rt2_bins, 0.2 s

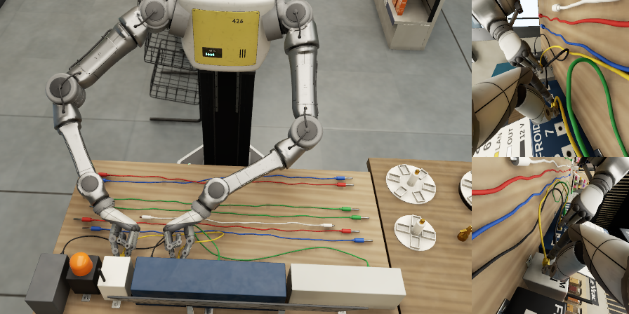R 776 -269 51, 83 0 -56, 1 100 0, 4, tips 15 32 135, 18 57 136, 7 48 68, -11 46 60. L 774 -115 52, 83 -1 -56, 1 100 -1, 3, tips 16 -34 134, 18 -58 136, 7 -48 68, -11 -47 60. Base. Camera 1385 49 1246, -65 0 -76, -3 100 3

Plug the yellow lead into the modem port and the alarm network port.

0 127 128 128 128 128 128 255 125 109 134 124 148 136 128 128 128 128 128 128 128 127 129 128 128 128 255 127 131 130 127 125 130 128 128 128 128 128 128 129 128 128
